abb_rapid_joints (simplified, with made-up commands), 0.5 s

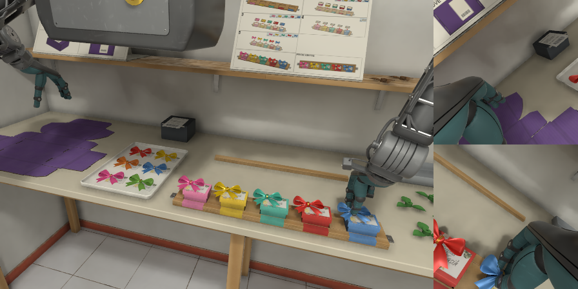R joints -38 104 -54 115 -72 -41 160, 158 -497 67, -3 0 -100, 99 10 -3, 8, tips 15 34 125, 24 56 126, 6 56 125, -10 43 56. L joints -61 0 58 137 72 -63 -42, 145 475 207, 1 -1 -100, -100 2 -1, 96, tips 15 12 123, 21 -106 124, 4 -106 125, -13 -107 122. Torso joints 486. Base. Camera -491 -363 476, 85 32 -41, 37 -93 5
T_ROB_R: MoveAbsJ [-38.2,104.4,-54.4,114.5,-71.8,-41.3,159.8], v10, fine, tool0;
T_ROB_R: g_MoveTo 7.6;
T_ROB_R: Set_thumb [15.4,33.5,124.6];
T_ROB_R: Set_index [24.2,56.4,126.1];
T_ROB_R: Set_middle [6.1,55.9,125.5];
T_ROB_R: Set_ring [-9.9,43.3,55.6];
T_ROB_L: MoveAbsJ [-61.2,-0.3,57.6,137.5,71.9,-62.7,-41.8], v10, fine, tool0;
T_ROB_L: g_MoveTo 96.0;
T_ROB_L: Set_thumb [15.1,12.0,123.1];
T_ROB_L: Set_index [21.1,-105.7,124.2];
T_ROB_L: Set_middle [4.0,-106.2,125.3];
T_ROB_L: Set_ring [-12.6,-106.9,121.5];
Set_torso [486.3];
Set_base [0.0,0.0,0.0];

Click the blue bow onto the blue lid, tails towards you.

T_ROB_R: MoveAbsJ [-38.1,102.7,-53.9,113.4,-71.9,-40.5,159.1], v20, fine, tool0;
T_ROB_R: g_MoveTo 0.0;
T_ROB_R: Set_thumb [17.6,52.5,117.7];
T_ROB_R: Set_index [22.0,46.2,121.8];
T_ROB_R: Set_middle [5.4,48.9,121.7];
T_ROB_L: MoveAbsJ [-61.1,-0.3,57.7,137.4,72.0,-62.7,-41.8], v10, fine, tool0;
Set_base [0.1,0.0,0.0];
